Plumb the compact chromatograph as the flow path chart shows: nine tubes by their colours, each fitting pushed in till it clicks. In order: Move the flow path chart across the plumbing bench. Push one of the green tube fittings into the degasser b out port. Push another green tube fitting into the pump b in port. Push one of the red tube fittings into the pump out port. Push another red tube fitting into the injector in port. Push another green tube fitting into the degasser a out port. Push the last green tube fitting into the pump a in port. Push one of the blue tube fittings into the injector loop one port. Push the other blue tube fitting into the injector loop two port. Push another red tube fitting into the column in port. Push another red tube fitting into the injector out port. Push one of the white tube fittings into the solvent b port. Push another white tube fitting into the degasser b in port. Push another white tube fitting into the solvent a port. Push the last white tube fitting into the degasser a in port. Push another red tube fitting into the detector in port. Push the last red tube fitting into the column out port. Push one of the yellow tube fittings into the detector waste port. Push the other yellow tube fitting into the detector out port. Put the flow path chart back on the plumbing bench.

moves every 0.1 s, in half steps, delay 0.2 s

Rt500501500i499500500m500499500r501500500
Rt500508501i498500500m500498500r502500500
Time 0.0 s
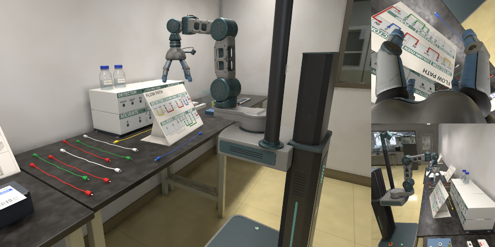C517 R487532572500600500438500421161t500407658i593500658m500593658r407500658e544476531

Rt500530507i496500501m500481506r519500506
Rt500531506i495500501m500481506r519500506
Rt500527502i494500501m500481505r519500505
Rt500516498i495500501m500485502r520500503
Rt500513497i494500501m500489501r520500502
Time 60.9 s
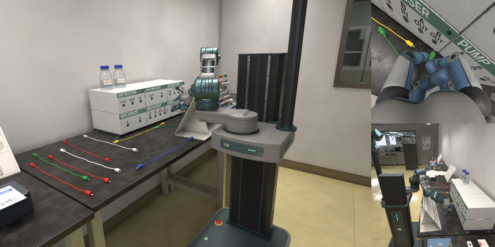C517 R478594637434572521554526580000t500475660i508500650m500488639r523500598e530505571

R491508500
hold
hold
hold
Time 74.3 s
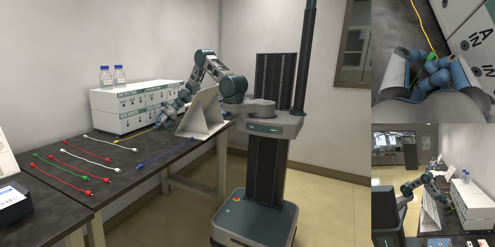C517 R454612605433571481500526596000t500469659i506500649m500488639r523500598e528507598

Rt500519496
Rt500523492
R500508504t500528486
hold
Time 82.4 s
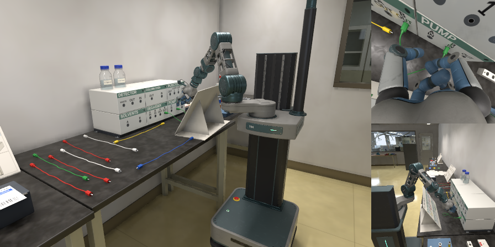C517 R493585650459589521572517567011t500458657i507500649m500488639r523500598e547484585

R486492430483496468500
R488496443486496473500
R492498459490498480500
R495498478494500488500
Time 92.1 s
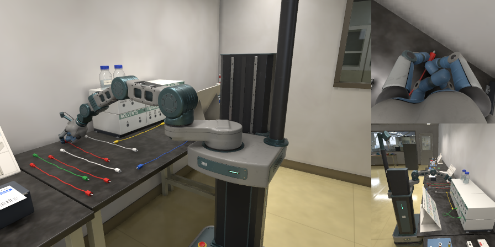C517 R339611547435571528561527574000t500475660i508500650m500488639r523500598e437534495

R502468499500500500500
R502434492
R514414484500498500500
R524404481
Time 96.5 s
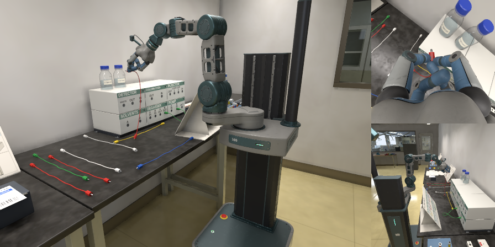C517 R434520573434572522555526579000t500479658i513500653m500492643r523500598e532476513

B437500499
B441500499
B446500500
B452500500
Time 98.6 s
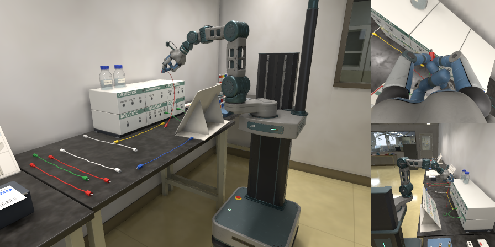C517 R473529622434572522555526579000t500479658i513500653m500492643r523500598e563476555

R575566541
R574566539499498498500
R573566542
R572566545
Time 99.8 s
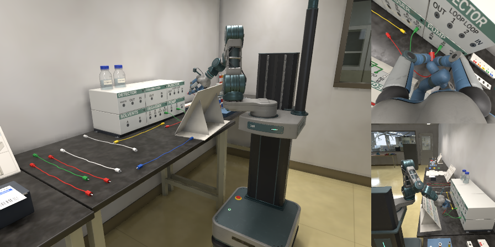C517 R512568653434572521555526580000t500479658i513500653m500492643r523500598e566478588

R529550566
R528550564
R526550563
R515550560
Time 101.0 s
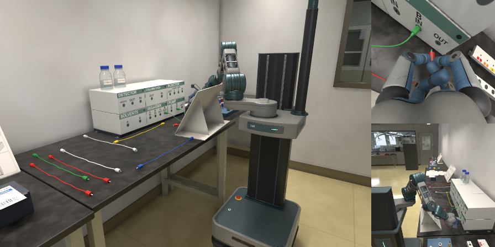C517 R506596679434572521554526580000t500479658i513500653m500492643r523500598e563497623

hold
hold
hold
hold
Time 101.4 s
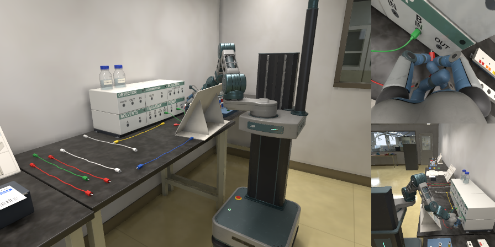C517 R504597679434572522554526580000t500479658i513500653m500492643r523500598e562497623

hold
hold
R514498488500496500500
R529496477500490500500
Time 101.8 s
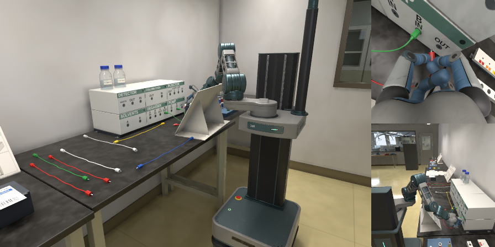C517 R504597679434572522554526580000t500479658i513500653m500492643r523500598e563497623

R532494471500480500500
R524494469500470500500
R513496470500464500500
R508498473500462500500
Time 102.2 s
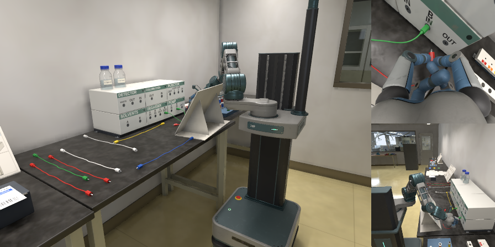C517 R510596673432572513543526586000t500479658i513500653m500492643r523500598e567496624

R505500472500460500500
R505502472498460501500
R503506473498462501500
R503510476500462500500
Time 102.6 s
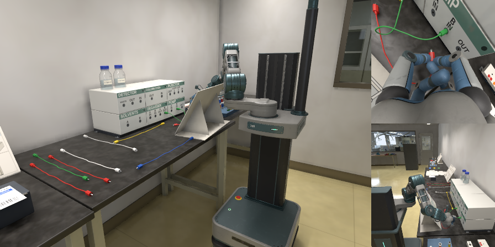C517 R511596667431572494518525595000t500479658i513500653m500492643r523500598e570499629

R501518477500462500500
R500524479500462500500
R499530482498462501500
R499532482498462501500
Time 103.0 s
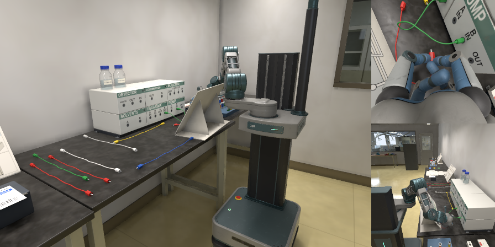C517 R512599661435572475491525596000t500479658i513500653m500492643r523500598e569504635

R500536487500468500500
R499538489500476500500
R498534492500486500500
R501528497500494500500
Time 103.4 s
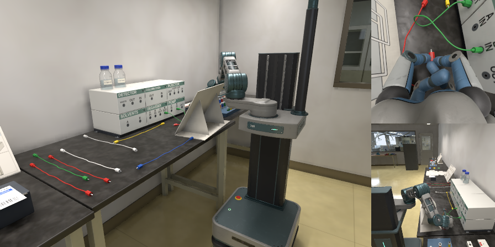C517 R512607658443571460468526591000t500479658i513500653m500492643r523500598e567512643

R501518497
hold
R500500500
hold
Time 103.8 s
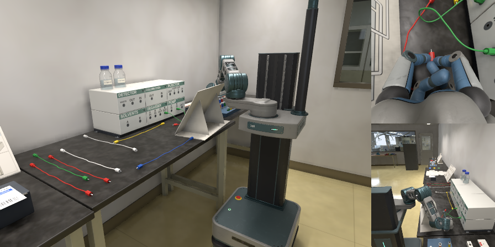C517 R512611657444571458466526590000t500479658i513500653m500492643r523500598e567515644

hold
Rt500492500i490500497
Rt500488498i484500490
R500500500500498500500t500490496i485500490
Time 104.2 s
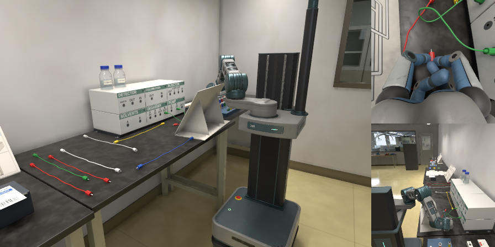C517 R512611657444571459466526590000t500478658i513500653m500492643r523500598e567515644

Rt500487497
Rt500487500
Rt500491502
Rt500497503i489500493
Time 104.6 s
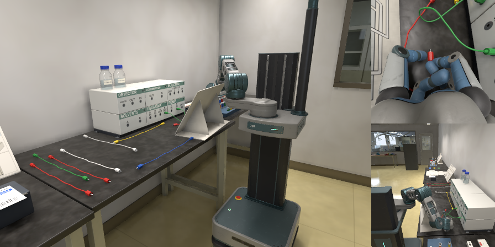C517 R512611657444571458465526590008t500462655i509500651m500489640r523500598e567515644

hold
hold
hold
hold
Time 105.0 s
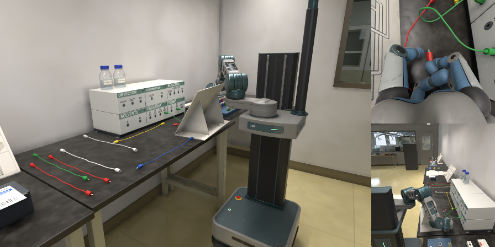C517 R512611657444571458465526590011t500459658i508500650m500489640r523500598e567515644

R499480498
R494458494
R486438483
R476430470500498500500
R464430456500496500500
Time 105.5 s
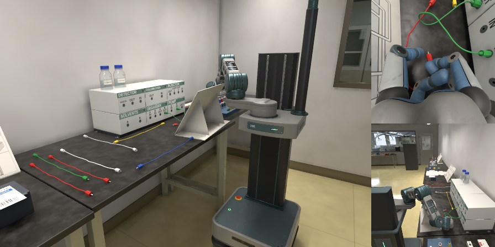C517 R511605656444572458465526590011t500459658i508500650m500489640r523500598e566510641

R455436443500494500500
R446454431500494500500
R441476425500494500500
R439500422500494500500
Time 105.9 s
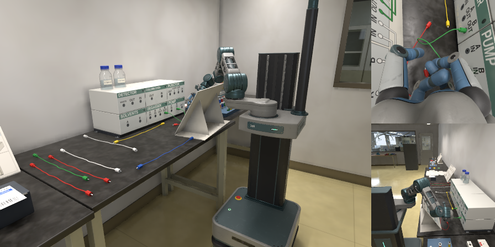C517 R503591646445572457463525589011t500459658i508500650m500489640r523500598e560500630

R440516423500494500500
R445534430500494500500
R454546441500494500500
R470550462
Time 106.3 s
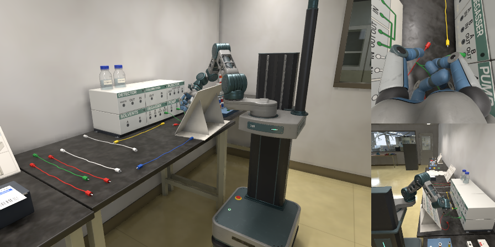C517 R491592630447572455459525588011t500459658i508500650m500489640r523500598e551498621

R484544479
R495526491500500500500
hold
hold
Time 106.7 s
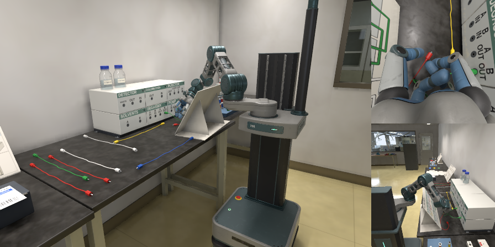C517 R485602622448572454457526587011t500459658i508500650m500489640r523500598e546502622

hold
hold
R491518496
R484534491498502501500
R484538491
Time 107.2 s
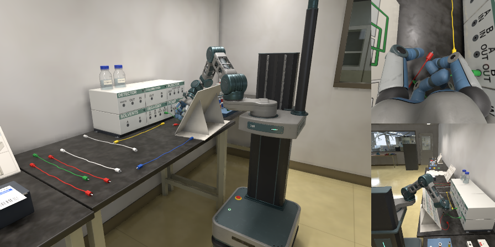C517 R485602622448572454457525587011t500459658i508500650m500489640r523500598e546503622

R492532493
R498526496
R499522498
R500512500
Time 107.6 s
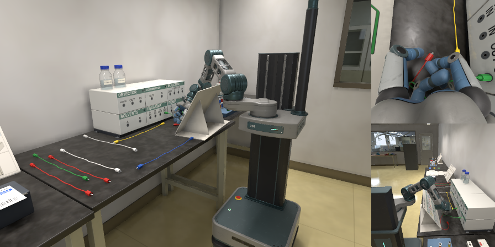C517 R483610621448571453458526587011t500459658i508500650m500489640r523500598e543508624

R500504500
hold
hold
Rt500515501
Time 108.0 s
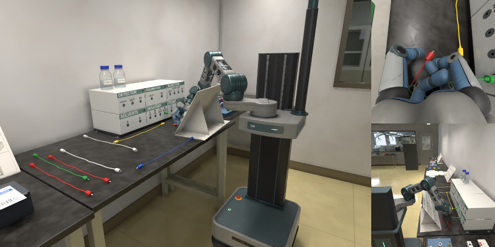C517 R482612621448572453458526587011t500459658i508500650m500489640r523500598e543509625

hold
Rt500517499
Rt500519497
Rt500520495
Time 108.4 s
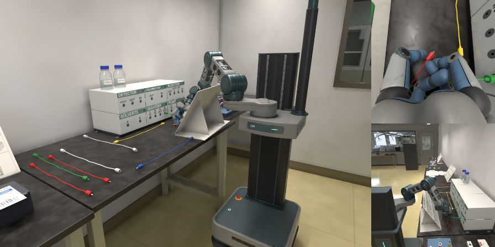C517 R483611620448571453458526587000t500470659i508500650m500489640r523500598e543509624

Rt500521494
Rt500525489i489500492
Rt500529485i488500492
Ri487500491
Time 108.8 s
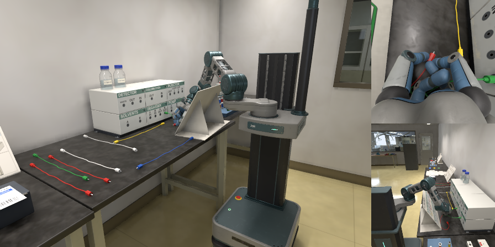C517 R483611620448571453458527587000t500475661i508500651m500489640r523500598e543509625

Rt500529484
Rt500528484
Rt500528484
Rt500528483
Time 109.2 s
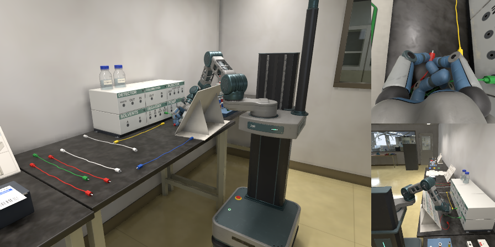C517 R483611620448571452458527586000t500477659i511500652m500490641r523500598e543509625

hold
hold
hold
Rt500485500i490500497
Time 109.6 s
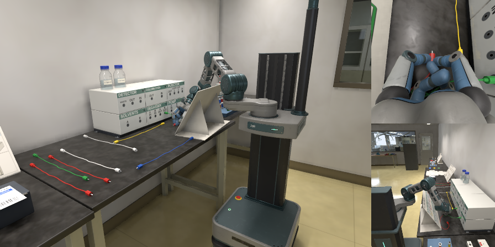C517 R482611620448571453458526587000t500480657i513500653m500492643r523500598e543509625

Rt500490496i484500490
Rt500490496m500503503
Rt500485499m500506505
Rt500487502m500506505
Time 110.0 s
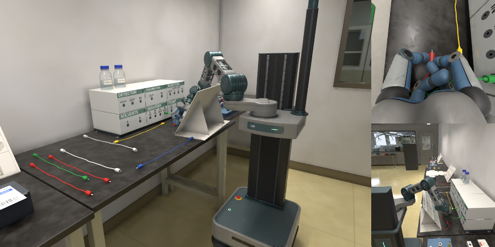C517 R482611621448571453458526587001t500471655i511500653m500491642r523500598e543509625

Rt500492504m500506505
Rm500505505
Rt500501501m500505504
Rt500501500
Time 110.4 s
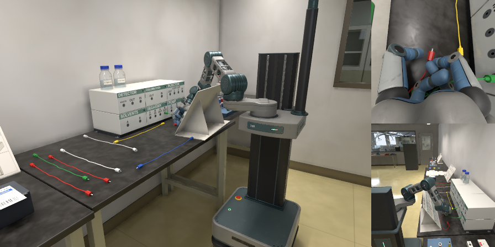C517 R483612621448572453458526587012t500458657i509500651m500489640r523500598e543509625

Rm500506505
hold
hold
hold
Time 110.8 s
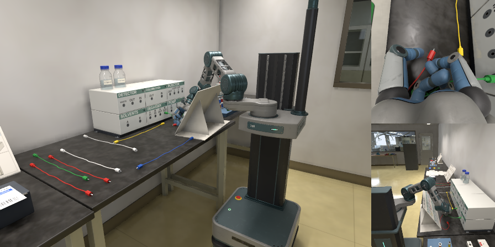C517 R482612621448572454458526587011t500459657i507500650m500488639r523500598e543509625

hold
hold
hold
hold
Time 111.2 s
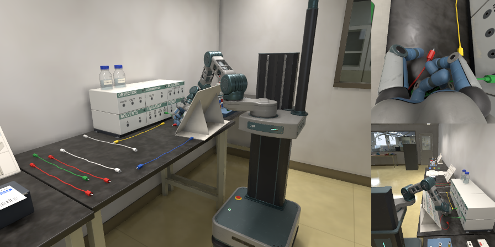C517 R482612621448572454458526587011t500459657i507500650m500488639r523500598e543509625

hold
hold
R500478500
R501454502500498500500
R501428502500494500500
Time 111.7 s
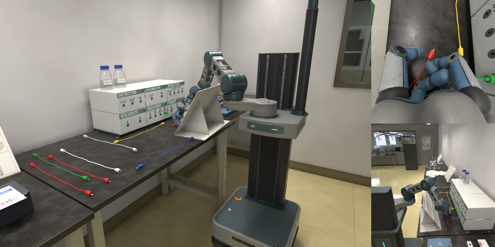C517 R482610621448572454458526587011t500459657i507500650m500488639r523500598e543508624

R502420504500490500500
R505446504500486500500
R508484507500482500500
R507520505497486499500
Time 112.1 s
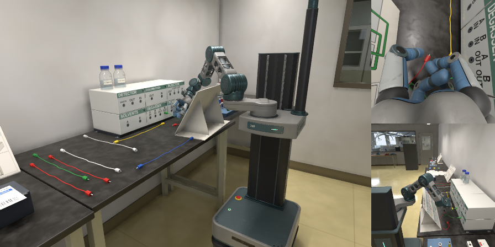C517 R483596621451572451453525584011t500459657i507500650m500488639r523500598e545501620

R504538503
R500532500500498500500
hold
hold
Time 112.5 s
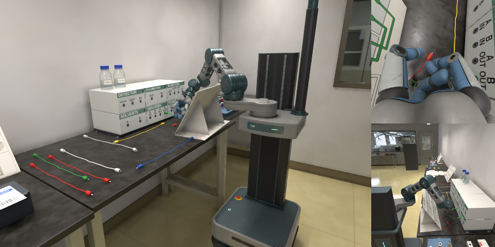C517 R484602622454572447447526581011t500459657i507500650m500488639r523500598e544506624

hold
R492516493500498500500
R484534488500496500500
R483538489
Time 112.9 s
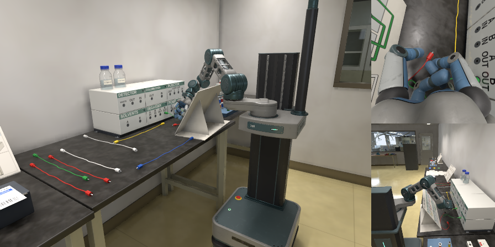C517 R484603621455572447447526581011t500459657i507500650m500488639r523500598e543507625

R490532494501498502500
R496526497
R500522500
R500514500
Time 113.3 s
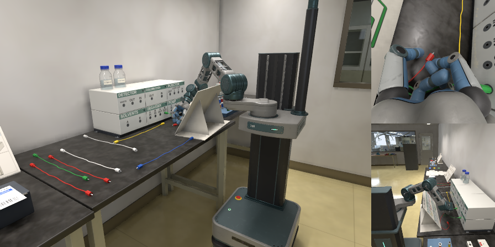C517 R481610620455571446445526579011t500459657i507500650m500488639r523500598e540512626

hold
R500500500
hold
hold
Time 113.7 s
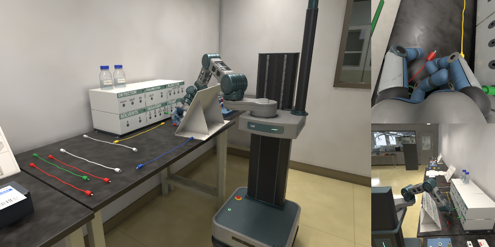C517 R481612620455571446445525580011t500459657i507500650m500488639r523500598e540513627

hold
hold
R497500499
R495500496
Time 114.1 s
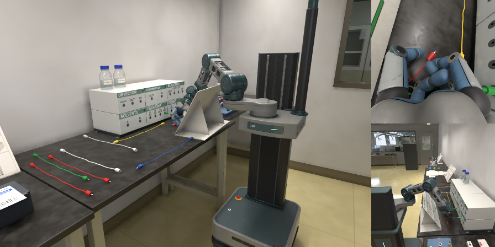C517 R481612620455572446445525580011t500459657i507500650m500488639r523500598e540513627

hold
hold
hold
Rt500511500
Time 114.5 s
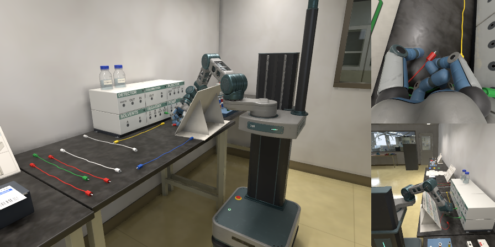C517 R480612619455572446445526580011t500459657i507500650m500488639r523500598e540513626

Rt500514502
Rt500515501
Rt500516499
Rt500519497
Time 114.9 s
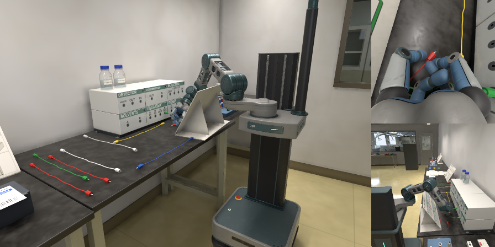C517 R481611619455571446445526579000t500470659i507500650m500488639r523500598e540513626

Rt500520495
Rt500524490
Rt500529485i488500492
Ri487500491
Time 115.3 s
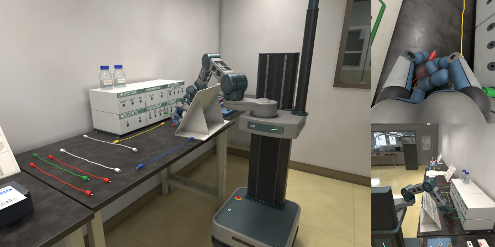C517 R481611619456571445445527579000t500474661i508500651m500488639r523500598e540513627

hold
Rt500528485
Rt500528484
hold
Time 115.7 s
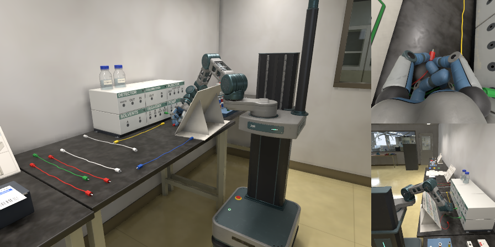C517 R481611619456571445445527579000t500477659i511500653m500491642r523500598e540513627

R497506504t500526484
hold
Rt500485500i487500494
Rt500490496i484500490
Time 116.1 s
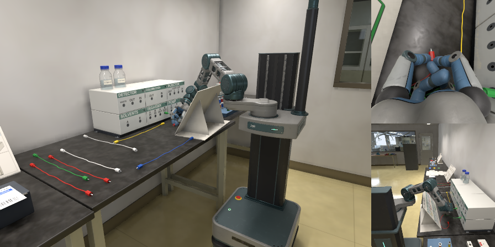C517 R481611619456571445445526579000t500480658i513500653m500492643r523500598e540513627

R499504503502500499500t500490496
Rt500484499
Rt500487503
Rt500492503
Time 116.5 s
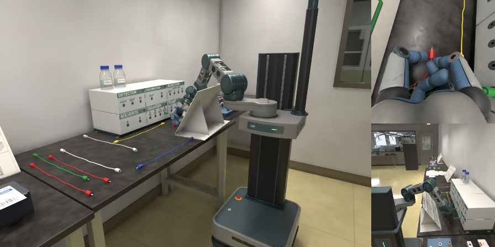C517 R480612619456572446445526580005t500466654i508500651m500489640r523500598e540513627

Rt500499502
Rt500501501
hold
Rt500501500
